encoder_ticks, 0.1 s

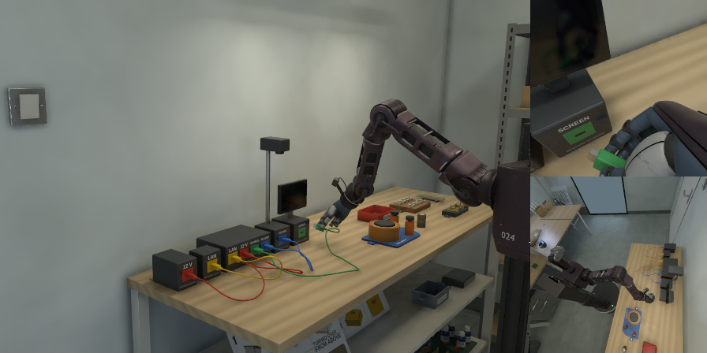R joints -21 132 -78 111 -41 -27 -72, 187 -638 68, 67 -13 -73, -50 -80 -32, 8, tips 13 28 105, 20 48 105, 5 49 105, -8 33 50, -18 33 45. Torso joints 573. Base. Camera 1342 608 574, -58 -79 -20, -81 59 1
1806,3551,1164,3307,1580,1739,1231,8,13,28,105,20,48,105,5,49,105,-8,33,50,-18,33,45,573,0,0,2048

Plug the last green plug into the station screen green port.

2013,3532,1070,3302,1466,1757,1353,0,13,39,101,18,41,103,5,44,103,-8,33,49,-18,33,44,573,0,0,2048
